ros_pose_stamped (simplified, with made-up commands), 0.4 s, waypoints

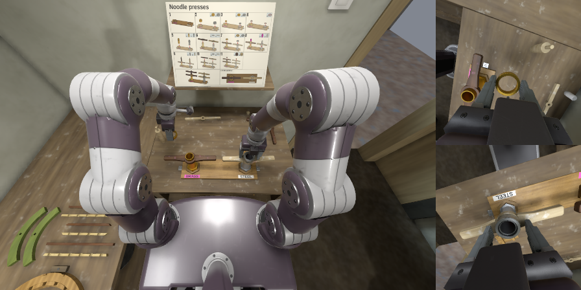R 348 -145 151, -1 -1 -100, 8 100 -1, 70. L 442 223 194, -1 17 -99, 99 12 1, 52. Base. Head 0 57. Camera 12 0 754, 54 0 -84, 0 -100 0
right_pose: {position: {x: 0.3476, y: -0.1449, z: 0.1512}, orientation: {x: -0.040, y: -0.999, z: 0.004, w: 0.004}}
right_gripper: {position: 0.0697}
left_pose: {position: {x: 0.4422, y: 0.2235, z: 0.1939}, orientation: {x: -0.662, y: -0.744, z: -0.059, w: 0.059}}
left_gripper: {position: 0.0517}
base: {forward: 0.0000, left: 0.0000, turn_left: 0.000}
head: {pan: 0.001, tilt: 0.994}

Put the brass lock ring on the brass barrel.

right_pose: {position: {x: 0.3475, y: -0.1450, z: 0.1512}, orientation: {x: -0.040, y: -0.999, z: 0.003, w: 0.003}}
left_pose: {position: {x: 0.3656, y: 0.1506, z: 0.2045}, orientation: {x: -0.482, y: -0.872, z: -0.040, w: 0.077}}
left_gripper: {position: 0.0410}
base: {forward: -0.0001, left: 0.0000, turn_left: 0.000}
head: {pan: -0.001, tilt: 0.993}
